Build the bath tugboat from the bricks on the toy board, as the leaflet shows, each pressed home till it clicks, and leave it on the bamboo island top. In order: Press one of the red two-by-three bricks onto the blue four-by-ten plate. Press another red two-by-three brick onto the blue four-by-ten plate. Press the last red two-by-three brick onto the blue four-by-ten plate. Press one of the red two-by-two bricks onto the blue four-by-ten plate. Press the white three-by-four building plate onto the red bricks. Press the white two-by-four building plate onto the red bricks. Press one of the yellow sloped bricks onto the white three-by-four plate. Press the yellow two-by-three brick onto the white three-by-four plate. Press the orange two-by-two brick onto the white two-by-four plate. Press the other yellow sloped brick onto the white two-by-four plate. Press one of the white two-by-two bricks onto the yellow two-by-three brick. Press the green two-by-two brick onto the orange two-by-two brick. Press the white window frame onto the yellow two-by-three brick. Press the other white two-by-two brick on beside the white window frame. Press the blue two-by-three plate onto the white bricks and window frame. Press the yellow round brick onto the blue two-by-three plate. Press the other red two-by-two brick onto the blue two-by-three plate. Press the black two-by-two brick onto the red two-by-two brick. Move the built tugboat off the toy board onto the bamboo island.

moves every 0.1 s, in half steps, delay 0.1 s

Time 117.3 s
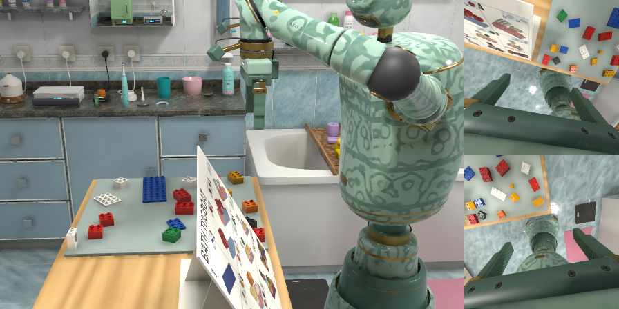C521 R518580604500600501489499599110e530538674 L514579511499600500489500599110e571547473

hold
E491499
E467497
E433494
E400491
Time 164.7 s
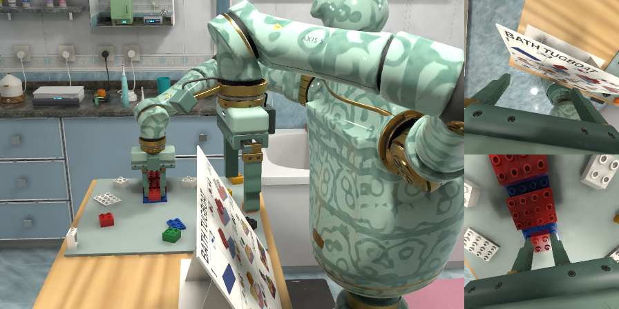C521 R452649569500600500599500514035e497574622 L505579422500600500478500597110e569535389

hold
hold
R500494500
R500472500
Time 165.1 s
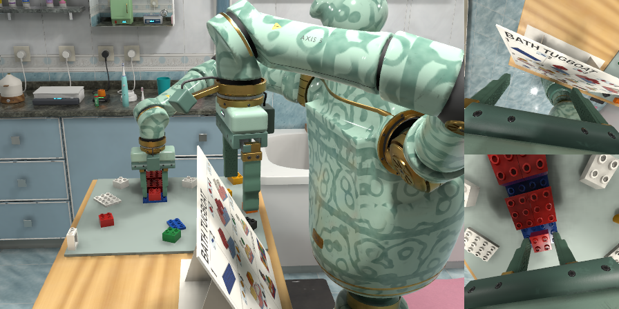C521 R452648569500600500599500514041e497574622 L505579422500600499478500597110e569535390

R498450501
R490454501500510500500
R475470500500522500536
R450488499500542500500
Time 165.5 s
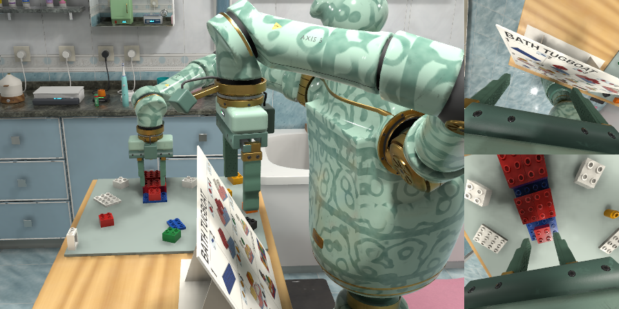C521 R449640569500600500600500506058e497571621 L505579422500600499478500597110e569535390

R431500496500560500500
R422510496500568500500
R422518496501570502500
R421526498501570502500
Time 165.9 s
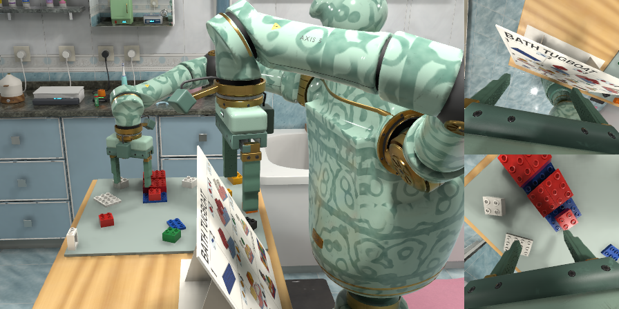C521 R433641568501600499592499460077e490574611 L505579422500600499478501597110e569535390

R425530499501566502500
R441526497501552502500
R462518498501534502500
R484510500501516502500
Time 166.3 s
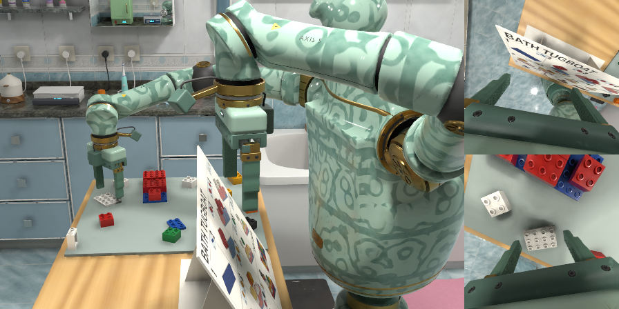C521 R420646567501600499570499428077e484578599 L505579422500600499478501597110e569535390

hold
hold
hold
hold
R502502499
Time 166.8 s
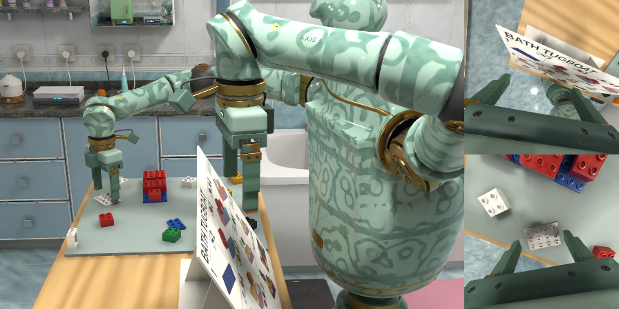C521 R420647567500600499568499427077e484579599 L505579422500600499478500597110e569535390

R503506497
R503510495
R503510497
R502510499
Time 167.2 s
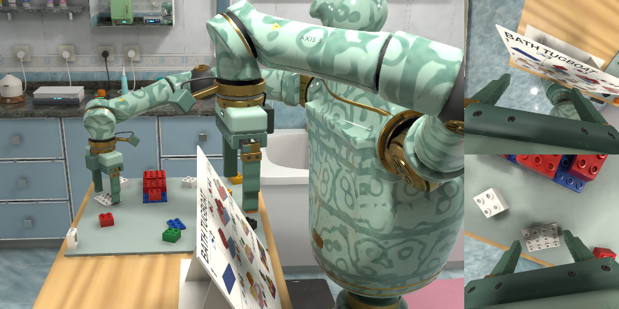C521 R420649567500600500568499427077e484580599 L505579422500600499478500597110e569535390

R500510500
R500510500
R502512499
R502512499
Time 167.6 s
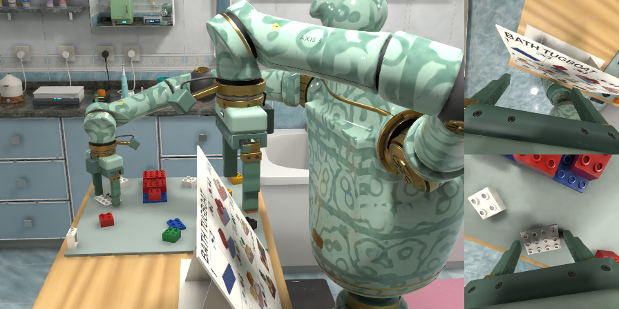C521 R420651567500600500568499427077e484581598 L505579422500600499478500597110e569535390

R502510501
R500498500
hold
hold
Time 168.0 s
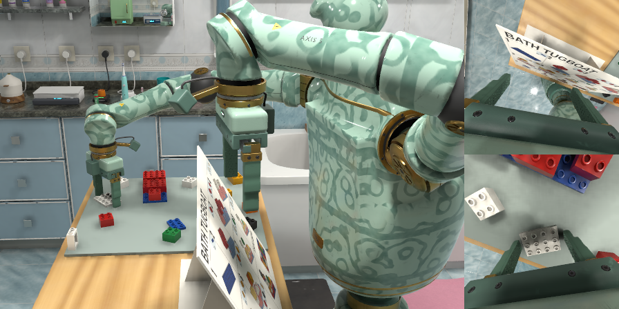C521 R420652567500600499568499427077e484581598 L505579422500600500478500597110e569535390

R502500501
hold
hold
R500496500
R500494500500500500474
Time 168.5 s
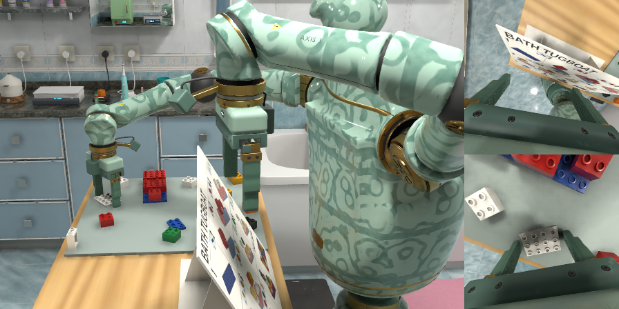C521 R420652567500600499568499427077e484581598 L505579422500600499478500597110e569535390

hold
R502496499
hold
hold
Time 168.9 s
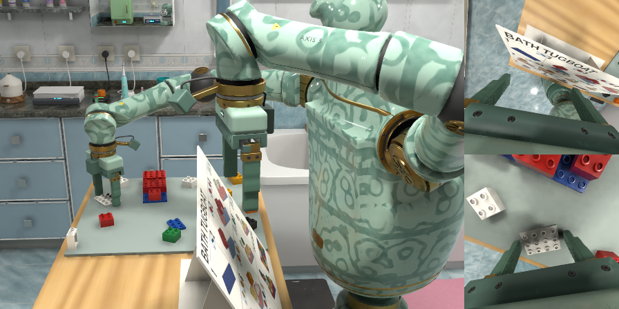C521 R420651567500600499568499427077e484581598 L505579422500600499478500597110e569535390

hold
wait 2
R500498500
R500490500
R502478501500498500500
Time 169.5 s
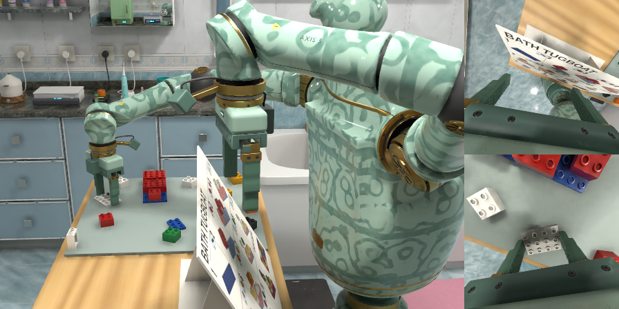C521 R420651567500600499568499427063e484581598 L505579422500600499478500597110e569535390

R513468509500490500500
R524464521500478500500
R543466538500458500500
R561466552500440500500
